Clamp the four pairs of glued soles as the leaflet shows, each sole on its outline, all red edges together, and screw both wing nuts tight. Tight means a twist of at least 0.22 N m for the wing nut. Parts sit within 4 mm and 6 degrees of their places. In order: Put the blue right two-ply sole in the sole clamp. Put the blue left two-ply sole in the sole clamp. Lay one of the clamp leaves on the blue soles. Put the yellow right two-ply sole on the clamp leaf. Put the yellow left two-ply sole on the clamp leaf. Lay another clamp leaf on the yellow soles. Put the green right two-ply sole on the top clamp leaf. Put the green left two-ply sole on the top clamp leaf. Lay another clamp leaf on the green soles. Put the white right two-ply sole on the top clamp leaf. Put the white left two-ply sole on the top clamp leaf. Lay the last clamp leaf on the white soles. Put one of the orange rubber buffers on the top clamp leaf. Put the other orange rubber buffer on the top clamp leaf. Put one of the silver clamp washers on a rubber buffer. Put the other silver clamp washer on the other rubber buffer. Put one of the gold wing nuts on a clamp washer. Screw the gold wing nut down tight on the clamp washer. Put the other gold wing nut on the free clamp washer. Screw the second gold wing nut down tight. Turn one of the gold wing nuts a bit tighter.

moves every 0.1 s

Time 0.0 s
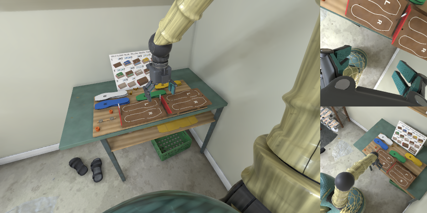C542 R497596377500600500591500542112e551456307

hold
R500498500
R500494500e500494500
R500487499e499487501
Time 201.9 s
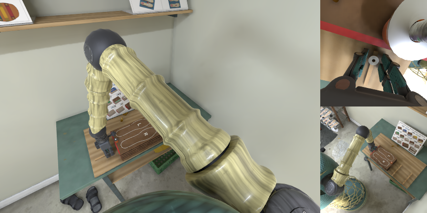C542 R412701363500600500551500414032e459533347

hold
hold
hold
hold
R499489500
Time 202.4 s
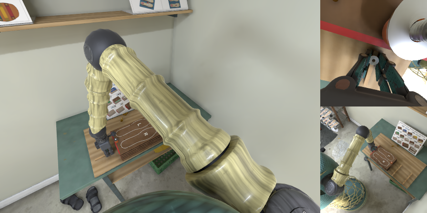C542 R412701363500600500551500414022e459533347

R500476500
R500461500
R501451500e521461497
R502448502e525461499
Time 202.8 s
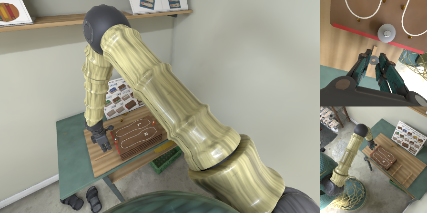C542 R412683363500600501551501414022e464521345

R506452504499501500500e526464498
R513461508499502500500e527470501
R521470512500503499500e528476505
R529480518500504500500e529482509
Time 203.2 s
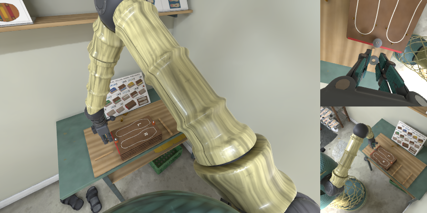C542 R419667367500600501548501412022e475507345

R537489523499505500500
R542496527499505500500
R545499528500505500500
R546500528500506499500e531496516
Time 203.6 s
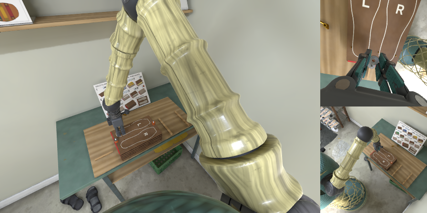C542 R438665378499600500541500409022e488502350

R546500528500506499500e533498517
R546500529500506499500e534498515
R546500528500506500500e533499513
R547500528500506500500e534499513
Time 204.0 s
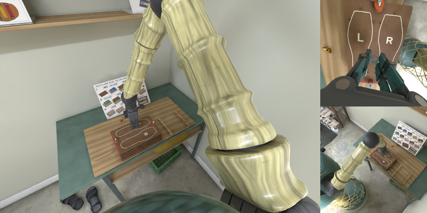C542 R459665390499600500533500405022e504502357

R547499528501506499500e535500513
R545499528501506499500e535501512
R545500528500506500500e534502510
R543500527500506500500e533503509
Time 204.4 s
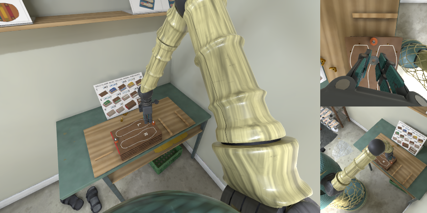C542 R479665402499600500524500403022e520502362

R539500524500505499500e530503508
R529500518500504499500e521502505
R518500511e513501503
R508499505501501500500
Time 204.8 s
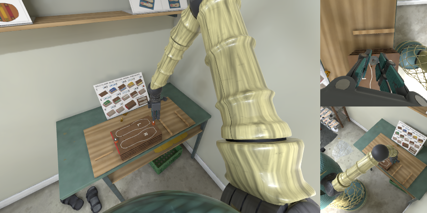C542 R491666409500600500519500402022e531504365

hold
hold
R499500499500500499500
R500500500
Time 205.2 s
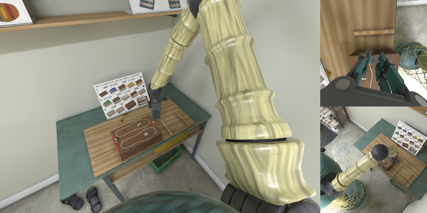C542 R491665409500600500519500402022e531503365

R499500500
hold
hold
hold
R499499499
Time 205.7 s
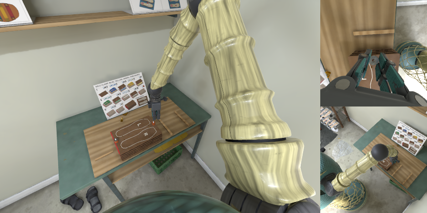C542 R491666409500600500519500402022e531504365

hold
hold
hold
R498502498
R495506497
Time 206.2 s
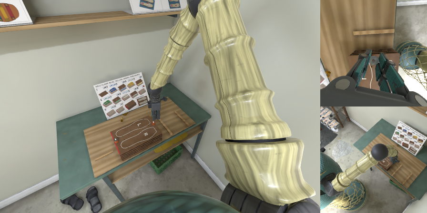C542 R490666409500600500519500402022e530504365

R491510494
R488512493
R491510494
R496507497
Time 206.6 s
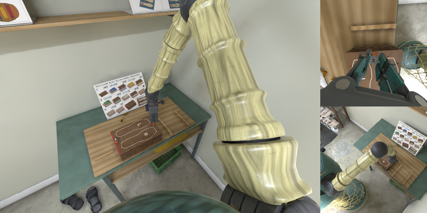C542 R486670407501600500519500402022e525506366

R498506499
R499507499
hold
hold
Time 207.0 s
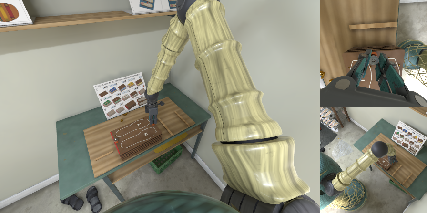C542 R486673406500600500519500402022e523508366

hold
R500502499
R499504500
R499504500
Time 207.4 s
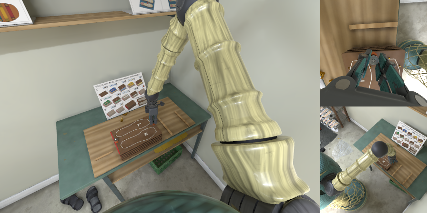C542 R486674406500600500519500402022e522509367

R499503500500500500510
hold
R500500499
hold
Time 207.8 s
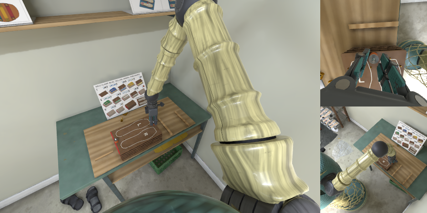C542 R486675406500600500519500402032e522509367

hold
hold
hold
R499494500
R500487500e509491496
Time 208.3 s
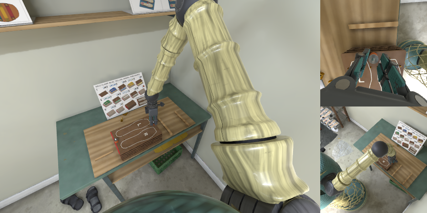C542 R486674406500600500519500402032e522509367

R500476500e514485493
R499470500
R492472505500499500500
R483481511500497500510
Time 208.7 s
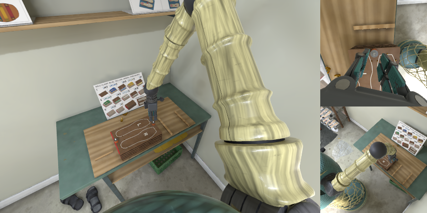C542 R484663407500600501519501402032e527502363

R471497520500495500500
R463511526499493500500e487527515
R459519529499492500500e483536519
R457520530500492500500e479538517
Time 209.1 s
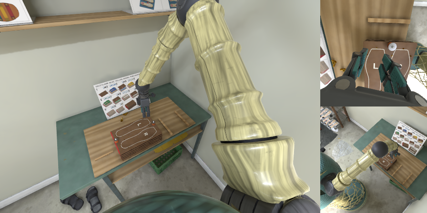C542 R470665418500600499529499404042e522511368

R456520530501492501500e477539515
R455520529501491501500e476541514
R454520529501491501500e476542512
R455521530501492501500e474545510
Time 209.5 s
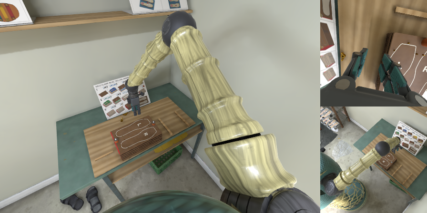C542 R451674431500600499541499409042e512529375

R456522531501492500500e473548507
R456521530501492500500e472551505
R457520528501492501500e472553503
R461518526502492501500e474549499
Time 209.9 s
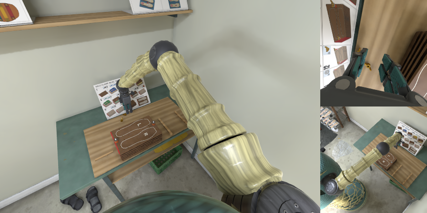C542 R432683445501600499551499414042e500552377

R471513520502494501500
R481508513501497501500
R491504506
hold
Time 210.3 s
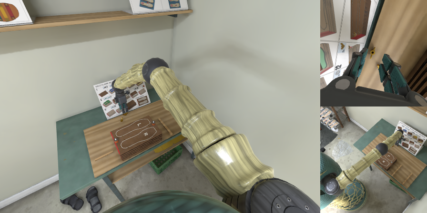C542 R423687451500600499556499417042e493566377

hold
R500499500501499500500
hold
R499501499500500500490
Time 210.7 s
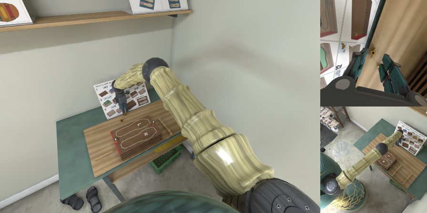C542 R423687451500600500557500418042e493565377

R499508500500502500500
R500516501500503500500
R501523502500504500500
R500526502500505500500
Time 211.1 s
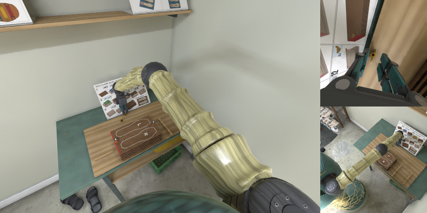C542 R423693452500600500553500415032e491571376

R500523502
R500518500501501500500
R500513500
R499508500
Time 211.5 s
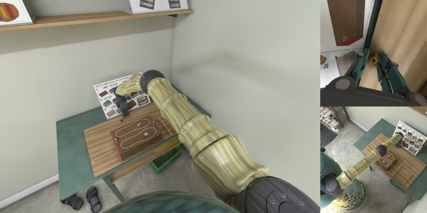C542 R423701452500600500551500414032e489579376

hold
hold
R500503499500500500477
hold
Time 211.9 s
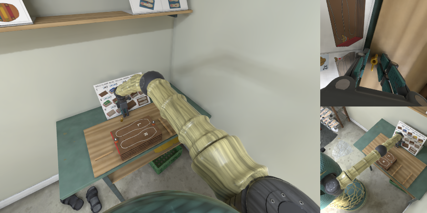C542 R423702452500600500551500414031e489579375

hold
hold
hold
hold
R499491499
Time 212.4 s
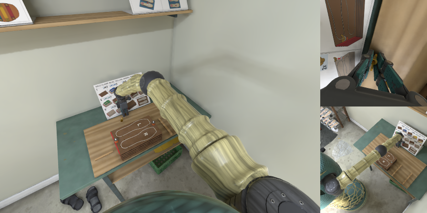C542 R423702452500600500551500414013e489579376

R500478499
R505463497e513463505
R512457492
R524461486
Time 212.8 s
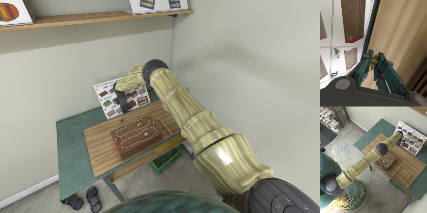C542 R426689451500600501551501414013e494564377

R535471479
R543478474
R548481471e537451500
R550483470
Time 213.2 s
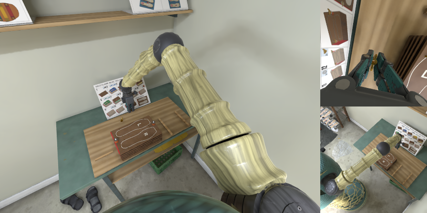C542 R443678440500600501551501414013e507540377

R550484470
R549483470
R550483470e535463492
R550483470e536466491
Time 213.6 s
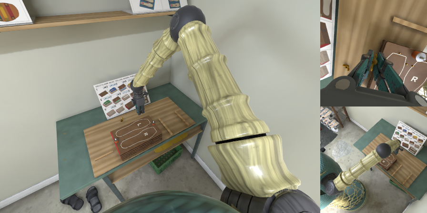C542 R464671427500600501551501414013e522522373

R550484470
R548485471
R544485473
R532488480e524481491
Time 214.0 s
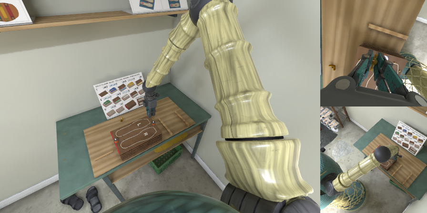C542 R484664414499600501551501414013e534507367

R521493487e517489495
R511498494e507496498
Re503499499
R500500499
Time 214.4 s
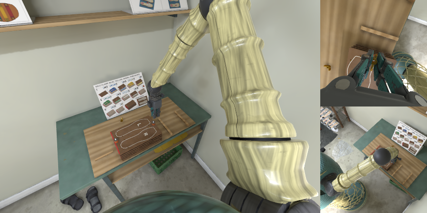C542 R490663410500600500551500414013e539504366

R500499499
R500500499
R497504498500499500500
R494508495
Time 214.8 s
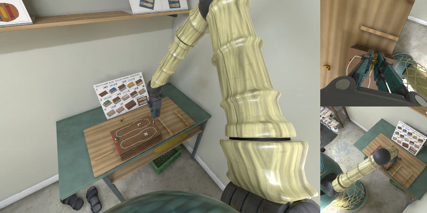C542 R490663410500600500551500414013e538505366

R491512492
R491514490
R493512492
R496509496
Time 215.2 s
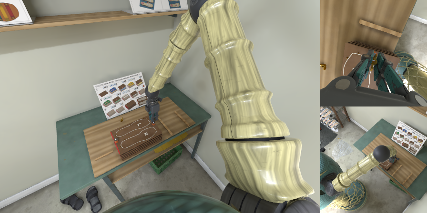C542 R486669407500600500552500414013e532507367

R499507498
R500507499
hold
R499502499
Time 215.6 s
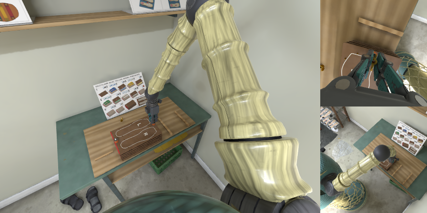C542 R486672406500600500551500414013e530509368

hold
hold
R500501499500508500500
R500503499500518500500
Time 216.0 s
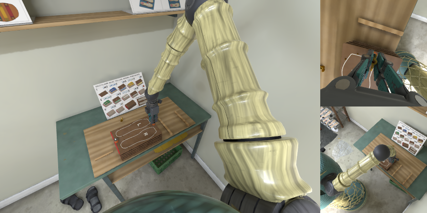C542 R486672406500600501547500412013e528509368

R499503499500530500500e484498496
R499501499500539500500
R499500499500542500500
R499500499500538500533
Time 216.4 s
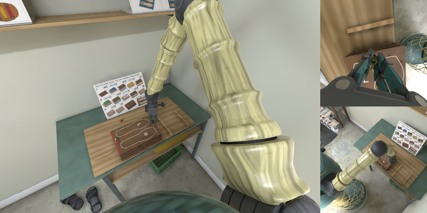C542 R486673406500600500496500400013e520507365

R499500499500523500500
hold
hold
R504499499
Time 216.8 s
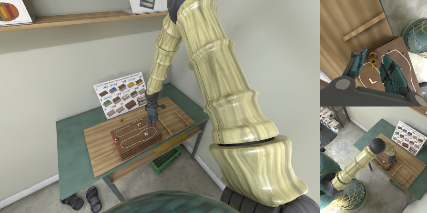C542 R486673406500600500475500403046e516507364

R516493492
R527488484e518483493
R522489478e512484492
R509496475e498489492
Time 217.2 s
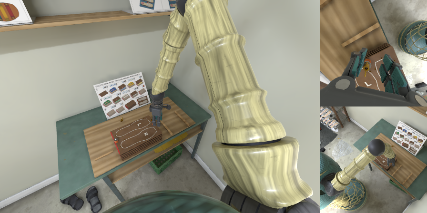C542 R494670400500600500476500403046e521501362

R495500477e487493492
R486501479e483496493
R475500489e479500495
R466500500e476505496
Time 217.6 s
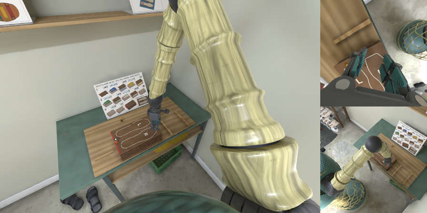C542 R489670392500600501476501403046e514500359

R460500508e478508498
R461500513e483509501
R475500518e493510505
R491500523e504510508
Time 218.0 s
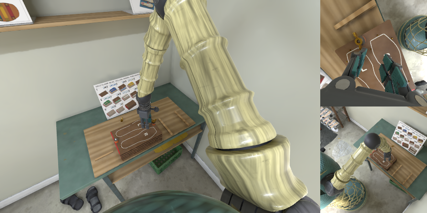C542 R474670398501600500476500403046e507503359

R504500524e512508510
R513500522e517505509
R525500511e521500506
R535500499e523495503
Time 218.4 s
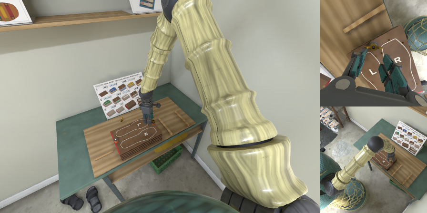C542 R480670406500600500476500403045e514505362

R540499491e523491501
R539499486e520491499
R525500481e509491496
R508500477e496492493
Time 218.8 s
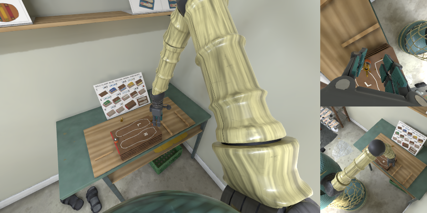C542 R494670400499600500476500403046e521501362

R495500476e486493492
R486500478e481496492
R474500488e478500494
R465500500e477505496
